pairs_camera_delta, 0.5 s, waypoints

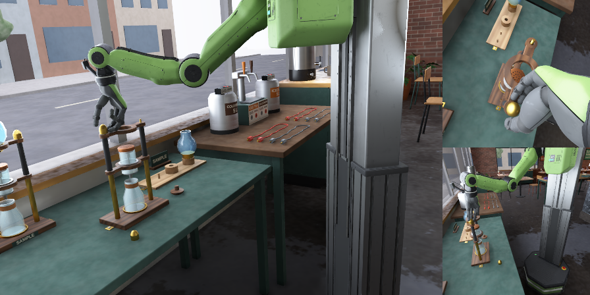R -382 -72 1222, -36 93 -6, 61 29 74, 35, tips 16 21 125, 24 71 125, 6 72 125, -10 40 66. Base. Camera 595, -7 -96 -28

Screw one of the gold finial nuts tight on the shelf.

position x=-4 y=+0 z=+0 rotation rx=-4.0 ry=-56.7 rz=-23.7 grip=+1 thumb thumb_x=+0 thumb_y=+0 thumb_z=+0 index index_x=+0 index_y=+0 index_z=+0 middle middle_x=+0 middle_y=+0 middle_z=+0 ring ring_x=+0 ring_y=+0 ring_z=+0 | base forward=+0 left=+0 turn_left=+0.0
